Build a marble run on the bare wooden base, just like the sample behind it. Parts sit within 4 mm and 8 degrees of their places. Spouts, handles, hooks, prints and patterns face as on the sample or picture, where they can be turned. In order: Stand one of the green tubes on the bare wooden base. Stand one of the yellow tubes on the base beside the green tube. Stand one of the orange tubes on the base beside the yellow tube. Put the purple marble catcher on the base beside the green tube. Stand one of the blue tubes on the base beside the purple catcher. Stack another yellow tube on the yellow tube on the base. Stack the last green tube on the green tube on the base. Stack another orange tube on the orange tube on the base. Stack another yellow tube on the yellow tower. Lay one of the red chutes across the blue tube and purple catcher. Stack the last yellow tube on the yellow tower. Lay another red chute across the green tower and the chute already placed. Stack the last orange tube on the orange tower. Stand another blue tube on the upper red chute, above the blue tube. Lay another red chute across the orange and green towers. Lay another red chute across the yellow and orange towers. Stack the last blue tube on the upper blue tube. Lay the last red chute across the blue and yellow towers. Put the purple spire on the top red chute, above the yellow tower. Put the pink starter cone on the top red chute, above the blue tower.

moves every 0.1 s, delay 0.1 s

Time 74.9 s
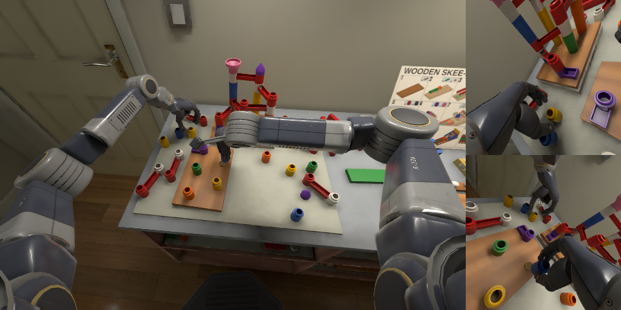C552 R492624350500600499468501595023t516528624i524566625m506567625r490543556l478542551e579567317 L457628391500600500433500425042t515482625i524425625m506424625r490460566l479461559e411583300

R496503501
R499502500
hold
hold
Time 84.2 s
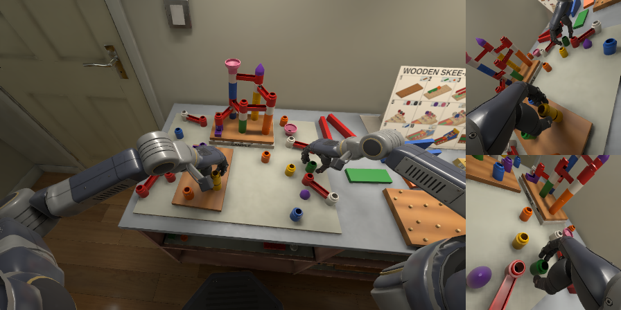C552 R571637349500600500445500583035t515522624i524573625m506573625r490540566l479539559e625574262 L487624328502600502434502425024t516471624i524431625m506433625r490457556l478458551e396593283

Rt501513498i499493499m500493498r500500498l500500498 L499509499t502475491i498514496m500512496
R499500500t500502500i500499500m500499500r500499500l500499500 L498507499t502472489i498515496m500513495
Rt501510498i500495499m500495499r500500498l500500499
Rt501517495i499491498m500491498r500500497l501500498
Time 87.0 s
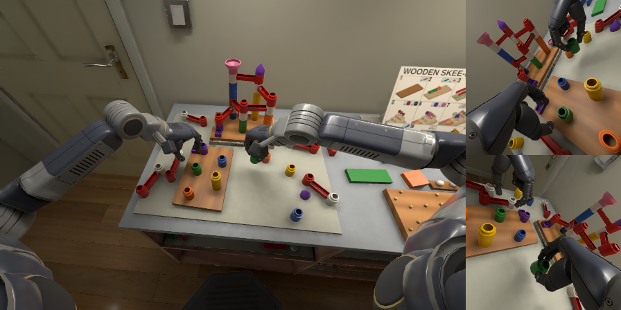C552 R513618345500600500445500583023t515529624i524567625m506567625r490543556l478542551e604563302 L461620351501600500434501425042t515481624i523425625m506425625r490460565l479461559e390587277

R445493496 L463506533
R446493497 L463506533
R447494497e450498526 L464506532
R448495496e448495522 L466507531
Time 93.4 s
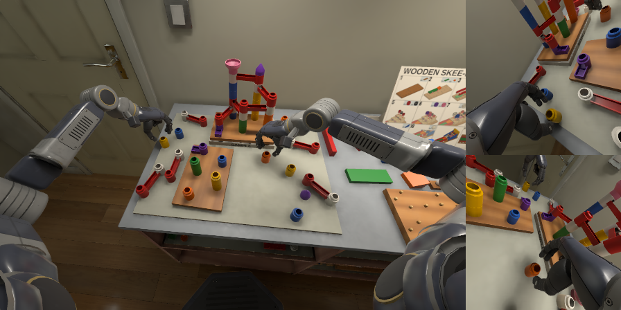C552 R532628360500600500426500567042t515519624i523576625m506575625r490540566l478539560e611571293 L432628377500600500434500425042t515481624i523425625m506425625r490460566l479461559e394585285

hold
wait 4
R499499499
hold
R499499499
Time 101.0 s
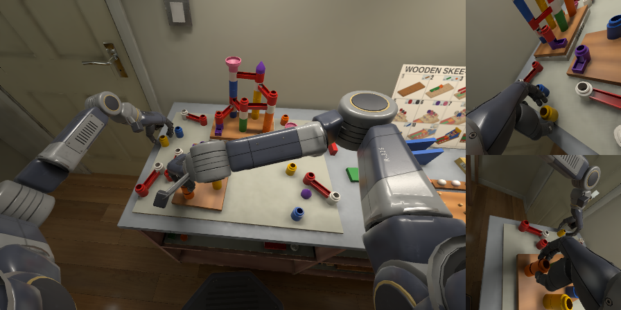C552 R466622319499600501425498566023t515529623i524567625m506568625r490543556l478542551e563562321 L432635378500600500434500425038t515479624i523426625m506426625r490460566l479461559e396588285

R502510499t502519494i498490498m500489496 L501503499t500497500i500502500m500502500
R503510499t502522492i498489497m500487495e501501500 Lt501487498i499507499m499507499r500500498l500499498
R503506499499500499500t503525490i498487496m500486494 Lt500499500i500501500m500501500r500500501l500499500
Rt503526490i498486496 Lt501491498i500505499m500504499r500500498l500500499
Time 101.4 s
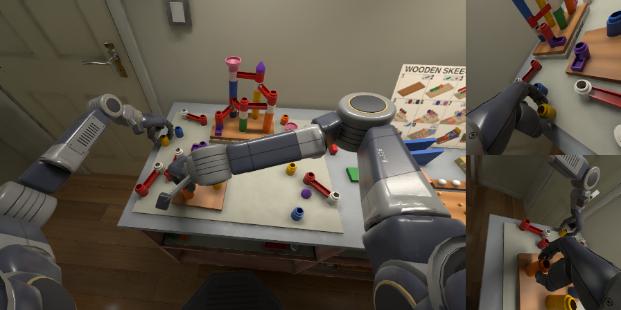C552 R466623319499600501425498566023t515530623i524568625m506568624r490543556l478542551e563562321 L432635378500600500434500425028t515473623i523430625m506430624r490460565l479461558e396589285

Rm500485494 Lt501484496i499509498m500508498r500500497l500500497
Lt502475492i499514497m499512496r500500497l501500497
Lt502476491i499514496m499512496r500500497
Lt502474491i498516496m500513496r500500497l501499498
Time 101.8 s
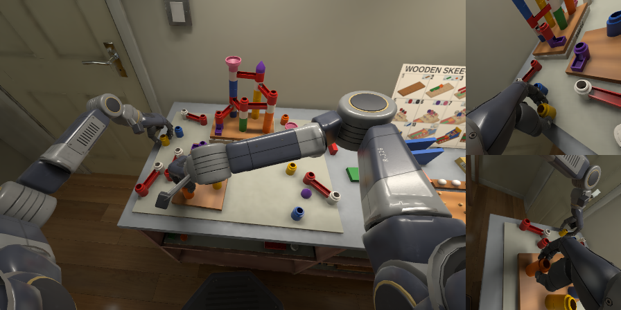C552 R466623319499600501425498566023t515530623i524567625m506568624r490543556l478542551e563562321 L432635378500600500434500425023t516470623i524431625m506432624r490460562l479461556e396589285

Lt502476491i498515496l500500498
Lm500512496r500500497l500500498
Lt502479493i498512497m500510497r500499497l500500498
Lt501482494i498510497m500508497l500499498
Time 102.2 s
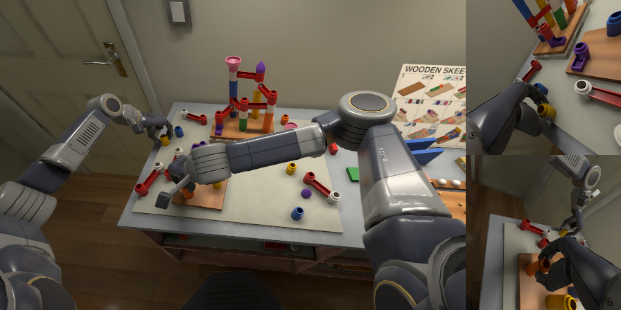C552 R466623319499600501425498566023t515530623i524567625m506568624r490543556l478542551e563562321 L432635378500600500434500425023t516471623i524432625m506433625r490460559l479460553e396589285

Rt502520493i498490497m500489496 Lt501486496i499509498m500507498l500499498
R502503498500500500500t501507498i499496499m500496499 Lt501488496i499508498m500506498r499499499
R501501498t500499500i500501500m500501500 Lt500489497i499507498m500505498l500499499
R501500499t500498500i500502500m500502500 Lt500490498r500499499
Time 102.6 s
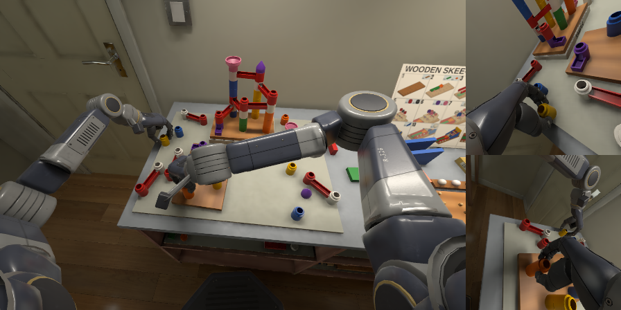C552 R466623319499600501425498566025t515529623i524569625m506569624r490543556l478542551e563562321 L432635378500600500434500425024t515472623i524432625m506432625r490459557l478459551e396589285

R501499499t500497500i500503500m500503500 Lt501487496i499508498m500506498r500499499
R501498499t500496500i500504500m500504500 Lt501483495m500506498
R501495499t500491500i500506500m500507500r500500503l501498502 Li499508498r500499499
R501486499t500493501i500504500m500504501r500499504l501498505 Lt502482495i498510498m500508498
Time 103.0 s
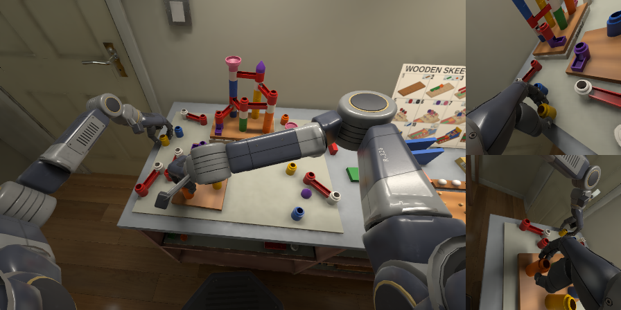C552 R466622319499600501425499566035t515524623i524573625m506574624r490543557l478541551e563562321 L432635378500600500434500425024t515472624i524432625m506433624r490458556l478458551e396589285

R503475499501501500500t500498501i500498500m500497501r500498509l501498508
R511466499500505500500t501507500m500497500
R521462500500509500500t500502500i500498500m500498500r500499505e515478497 Lt501484496i499509498
R534472501500514500500t500507499i500497500m500497499r500500501e522479494 Lt501486496m500506498
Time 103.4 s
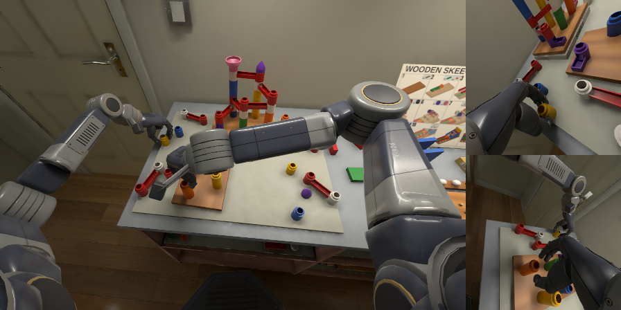C552 R471609319499600502429498571033t515524624i524572625m506573625r490540565l479539559e567555321 L432636378500600500434500425024t516471624i524432625m506433625r490457556l478458551e396589284

R543487502500517500500t500498500i500499500m500499500r500500501e529488492 L501498499t501483495i499510497m500508497
R545500502500518500500e529496491 L501489499t502473490i498514496m500512495
R544505502500519500500t500496501i500501500m500500501 L502478498t502472489i498515495m499513495
R541507501499519499500 L507467494t503470489i498516496m499514495e493484502
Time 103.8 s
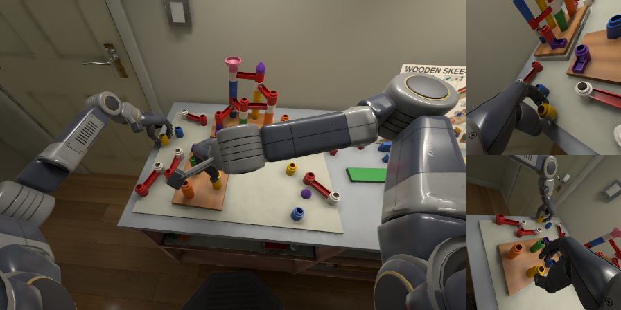C552 R489607320499600502451498587034t515523624i524571625m506572625r490540566l479539559e579552317 L432631377500600500433500425023t515471624i524433625m506433625r490457556l478458551e395587285

R539507501499519499500 L512460488t503471489i497516495
R538507501500518499500 L522464479
R537507501500518500500e520501490 L530472472
R536507502500519500500e518499490 L535480469
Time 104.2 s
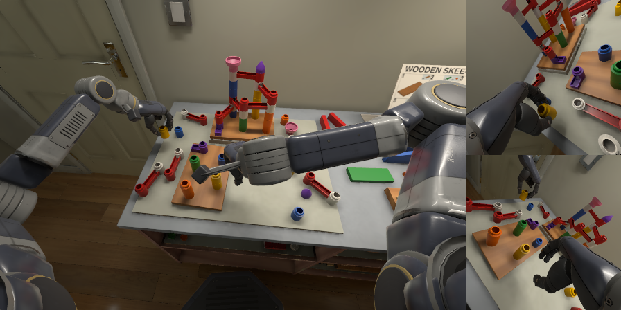C552 R506610322499600501477499597035t515522625i524571625m506572626r490540566l479539559e589553313 L441617370500600501434500425023t516471624i523433625m505433625r490457556l478458551e391582282

R535507502500519499500 L536486467
R535506501500518499500 L537490466
R535506502500518500500 L537490466e498496499
R535507501500519500500 L537490465
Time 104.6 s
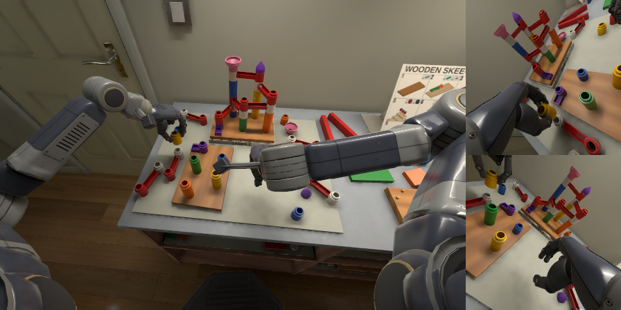C552 R521613323500600501505499600035t515522625i524572625m506572626r490540566l479539559e597554308 L457611356500600501434500425023t516471624i523433625m505433625r490457556l478458551e389581281

R535507501500519500500e517502487 L537489465
R535506501500518499500e518501486 L537490466
R536506502500518499500e519501484 L537490467
R536507502499519500500e520502482 L536491468
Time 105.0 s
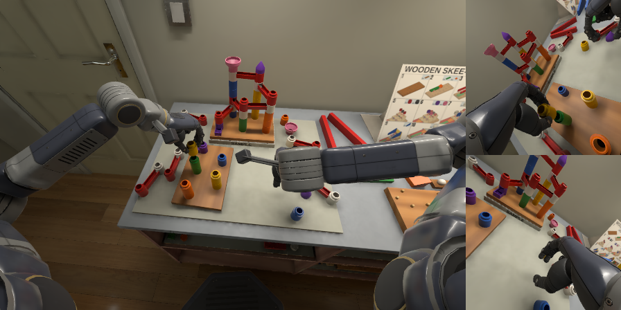C552 R536616324500600501533499594035t515522625i524572625m506572626r490540566l479539559e605556302 L473607341500600501434500425023t516471624i523433625m505433625r490457556l478458551e391578284

R538507501500519500500 L532493469
R539507501500519499500 L527496474
R540507501500518500500 L521498480
R541508502500518500500e520500473 L514501486
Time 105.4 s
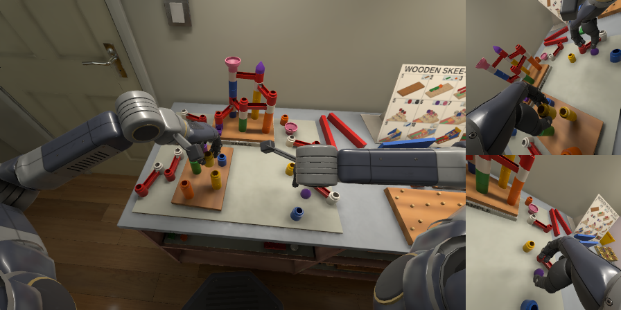C552 R553620325500600500558500581035t515522625i524572625m506572626r490540566l479539559e614558291 L485605330500600500434500425023t516471624i523433625m505433625r490457556l478458551e395577290

R542509502500517500500 L508503491
R537510502500515499500 L504502496t502471489
R530510501500512499500 L501501498
R520509500500508500500
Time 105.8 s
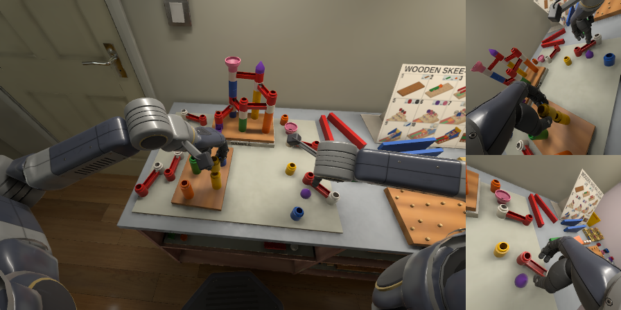C552 R570624327500600500575500566035t515522625i524572625m506572626r490540566l479539559e620559281 L488606328500600500434500425023t516471624i523433625m505433625r490457556l478458551e396577292

R510507500500505500500
R504504499e500499501
R501501499
hold
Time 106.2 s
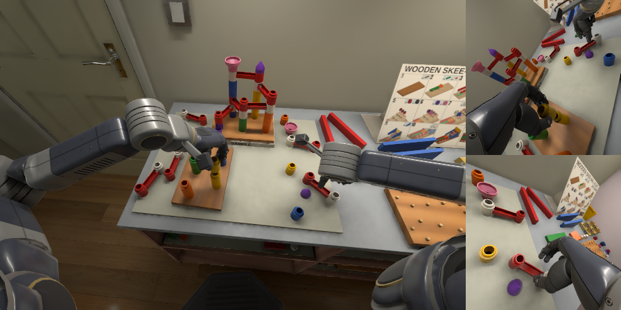C552 R573626327500600500578500562035t515522625i524572625m506572626r490540566l479539559e621559279 L487606328500600500434500425023t515471624i523433625m505433625r490457556l478458551e396577291

hold
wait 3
R498500499 L499500499t501471489
L498500499
hold
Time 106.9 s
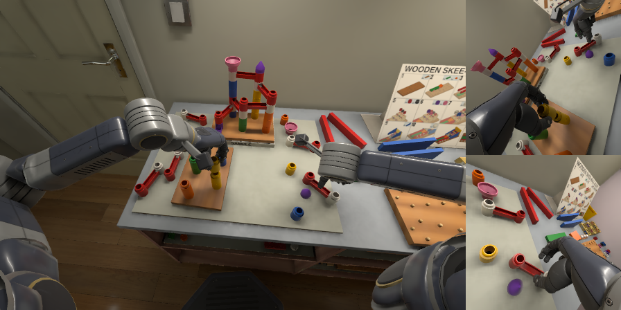C552 R572626327500600500578500563035t515522625i524572625m506572626r490540566l479539559e621559279 L487606328500600500434500425023t515471624i523433625m505433625r490457556l478458551e396577291

R499499499
hold
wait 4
R499503499 L500504499501500500500
R499507500 L500509498502500499500e497504495
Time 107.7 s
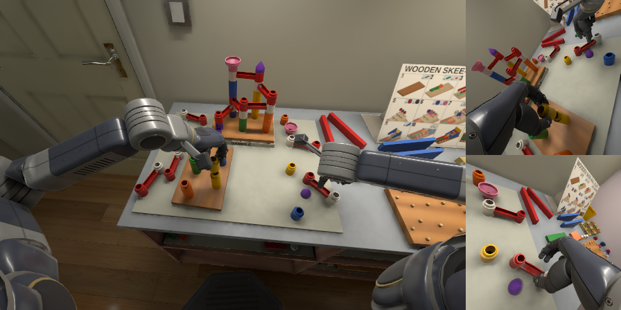C552 R572626327500600500578500563035t515522625i524572625m506572626r490540566l479539559e621559280 L487606328500600500434500425023t514471624i523433625m505433625r490457556l478458551e396578291

R499512500 L499511498502500499500
R499515499 L499511498
R499517499 L500510498
R499516499t500503500i500497500m500497500 L500508499
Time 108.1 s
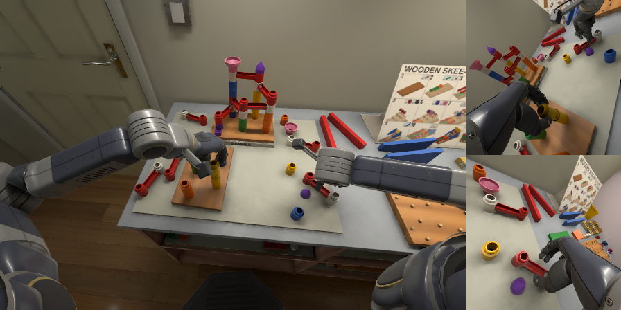C552 R572632327500600500578500563035t515522625i524572625m506572626r490540566l479539559e620563281 L487611328501600502434502425023t514471624i523433625m505433625r490457556l478458551e395580289

R500512499t500506499i500498500m500497499r500500499 L500507499
R500507499t500504500i500498500m500496500r501500500 L499507499
Rt500505499i500498500m500497499r500500499 L499509499
Rt501514497i499493499m500493498r500500498l500500498 L499509499
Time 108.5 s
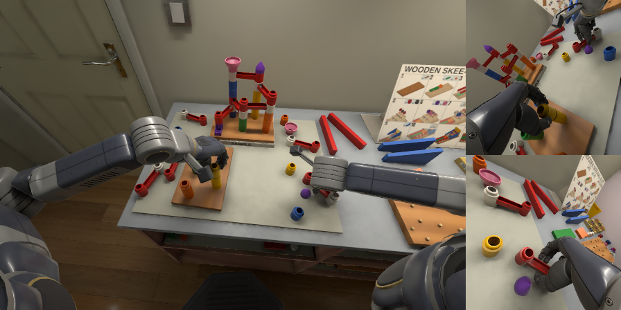C552 R572637327500600500578500563027t515526624i524569625m506568625r490540566l479539559e620566281 L487615328501600502434502425023t514471624i523433625m505433625r490457556l478458551e395583288

Rt500502500i500499500m500499500r499500500l500499500 L498507499
Rt500507498i500497499m500496499r500500499l500500499 L498506499499500501500
Rt501516495i499492498m500491497r500500497l500501498
Rt503525490i498487496m500487495l501500497
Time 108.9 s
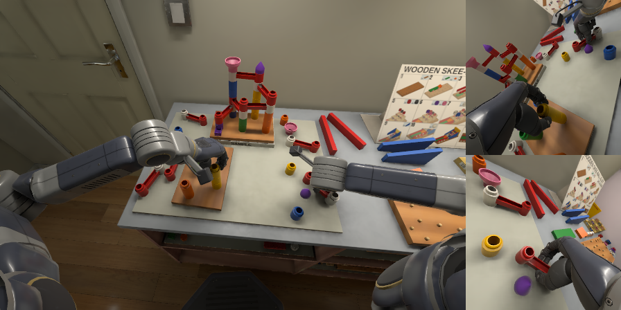C552 R572637327500600500578500563018t516533623i523566625m506565624r490540565l479539558e620566281 L487615329501600503433503425023t514471624i523433625m505433625r490457556l478458551e395583288

Rt502523491r500500497l501501497
Rt502525490i499487496m499486495r500500497
Rm499486494l500501498
Rr500501497l500500498
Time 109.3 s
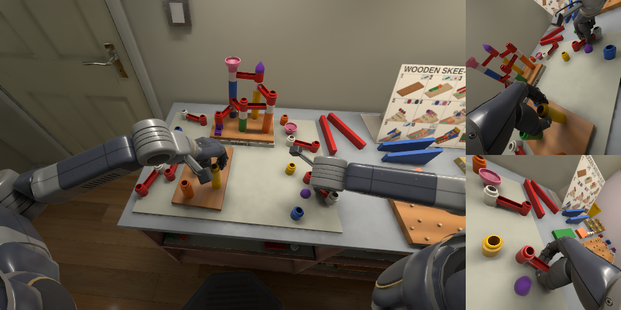C552 R572637327500600500578500563015t516534623i523564624m506563625r490540560l479540555e620566281 L487615329501600503434503425023t514471624i523433625m505433625r490457556l478458551e395583288

Rl500500498
hold
Rt503526489r500501498l500501498 Lt504471488i498516495
hold
L499505499t502485496i499508498m501507498
Rt503525489r499501499l500501499 L500502499t499500500i499500500m500501500
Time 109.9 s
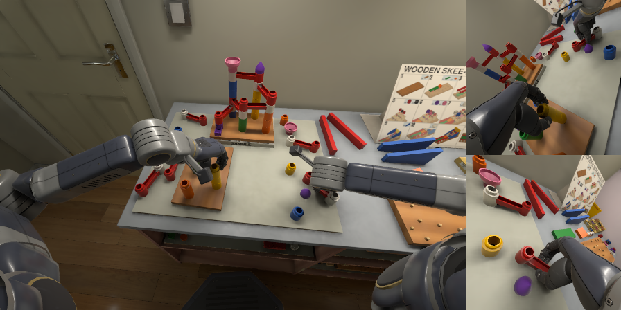C552 R572637327500600500578500563015t516534623i524564624m507563624r490542557l478541551e620566281 L487615329501600503433503425023t514471624i523433625m505433625r490457556l478458551e395583288

L500500499500500500500t500501500i500499500m500499500
L500499499t500502500i500497500m499497500
R500494499e500494501 Lt500503500i500496500m500496500
R500483499e501488500 L500498499t500509500i500492500m500492500r500501502l500501501
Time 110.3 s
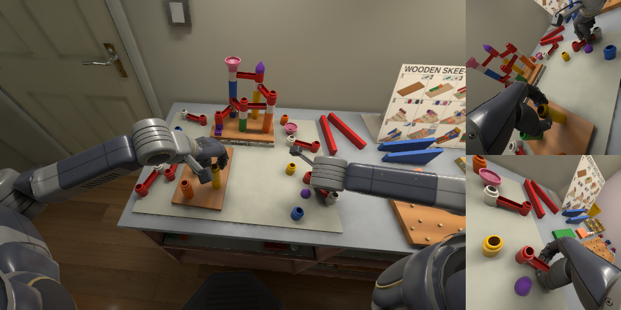C552 R572637327500600500578500563015t516534623i524564625m507563624r489543556l478542551e620565281 L487615328501600503434502425029t514474624i523430625m505431625r490457556l478458551e395583288

R494471501e500485504 L499491499r500500503l500501504
R485462504500499500500e494486513 L499481499i500497500m501496500r500501503l500501503
R472464509500498500500e485489527 L491474502r500502506l501501505e501492503
R460474514500497500500e473485542 L478470509l501501504e488482493
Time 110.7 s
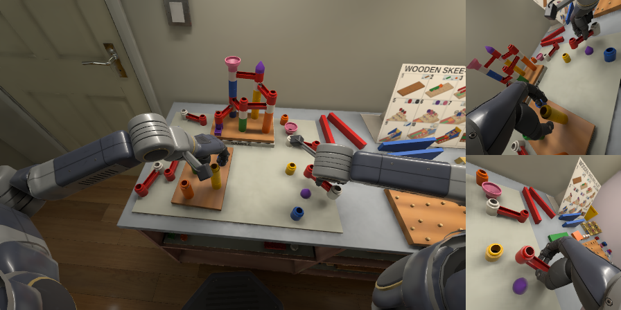C552 R567624329500600500577500563015t516534623i524564625m507563624r489543556l478542551e617559287 L487609328501600503433503425043t514482624i523424625m506424625r490458559l478460554e395580289

R452485517500496500500t502524490e460474549 L464475516r500500504l500500503
R448491517500496500500e455475547 L455484520499500500500r500500502l500500502
R448495517500497500500e453481541 L452493521r500500502
R449496517501496500500e453484534 L452497522r500500502
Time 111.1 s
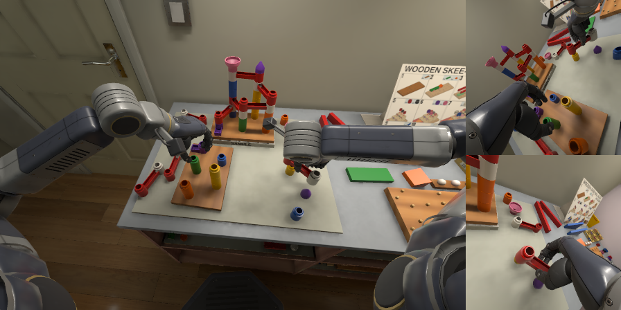C552 R547618336500600500574500567015t516534623i524564625m507563624r489543556l478542551e599549306 L471600336501600502433502425044t514483624i523424625m506424625r490460564l478460558e387576279

R450496518501496500500e453493529 L452499522l501500501
R450495518500496501500e455502524 L452499522
R450496517500496501500e456505520 L453499522499500501500
R450497517500495500500e455506517 L453499522
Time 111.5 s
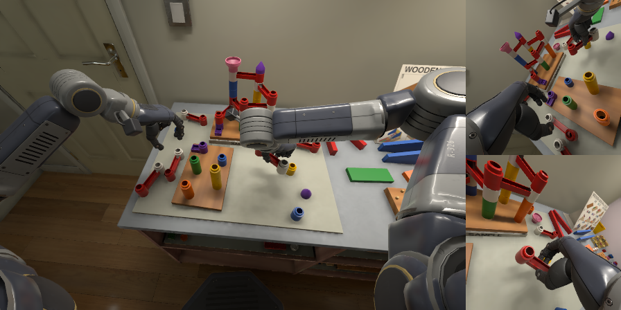C552 R525616344500600500570500571015t516534623i524564625m507563624r489543556l478542551e578548317 L450600345501600501433502425044t514483624i523424625m506424625r490459566l479460559e383577272

R450496518500495500500e455503513 L453499521
R450496518501496501500e453504510 L455500520
R451496517501497501500e456503506 L461501518
R453497516501497501500e455504503 L468502515500499501500
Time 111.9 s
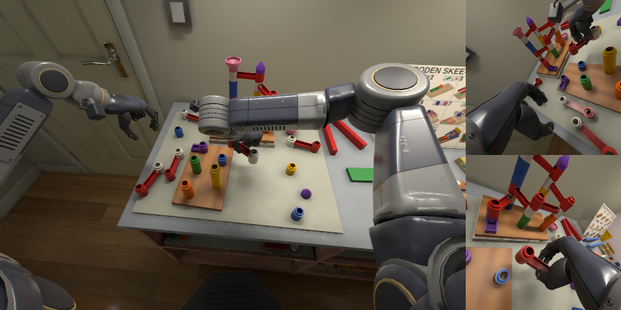C552 R502615351500600500565500576015t516534623i524564625m507563624r489543556l478542551e558550321 L429600355501600500433501425044t514483624i523424625m506424625r490459566l479460559e382577270

R459498514501497500500e460504500 L478504510
R467500512 L487504506500500501500
R476503508500498501500 L495504502
R486505505 L499501500
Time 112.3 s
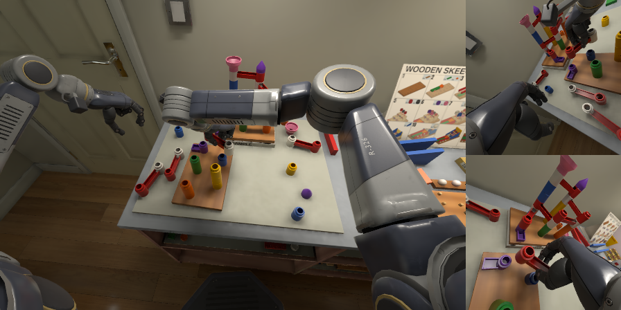C552 R485614357501600500563500578015t516534623i524564625m507563624r489543556l478542551e543551321 L420602359500600500434500425044t514483624i523424625m506424625r490459566l479460559e383576271

R494504502 L501500500
R498501500501500500500
hold
R501500499
